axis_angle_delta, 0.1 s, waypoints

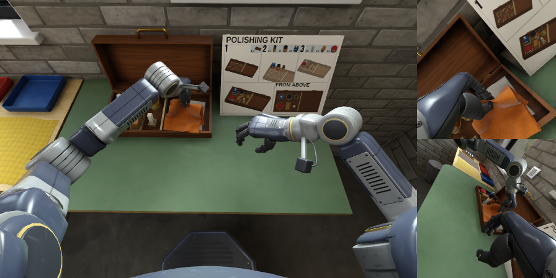R 390 -122 163, 9 17 -98, 44 87 20, 39, tips 15 20 124, 23 74 125, 6 74 125, -10 40 66, -22 39 60. L 601 84 109, -1 0 -100, -99 16 1, 0, tips 15 -38 124, 24 -49 125, 6 -49 125, -10 -43 56, -22 -42 51. Base. Head 0 59. Camera 102 -1 676, 52 0 -86, 0 -100 0

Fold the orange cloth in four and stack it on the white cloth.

right position: -0.1 0.1 0.0; gripper: 3.9; thumb: 0.0 0.0 0.0; middle: 0.0 0.0 0.0; ring: 0.0 0.1 0.0; little: 0.0 0.0 0.0
left position: 4.1 0.1 -3.2; rotation: -0.17 -0.96 -0.24 0.5; thumb: 0.5 -3.4 -1.7; index: -0.6 1.7 -0.8; middle: -0.2 1.5 -1.0; ring: 0.0 0.0 0.0; little: 0.0 0.0 0.0
base: 0.0 0.0 0.0
head: -0.4 -0.8
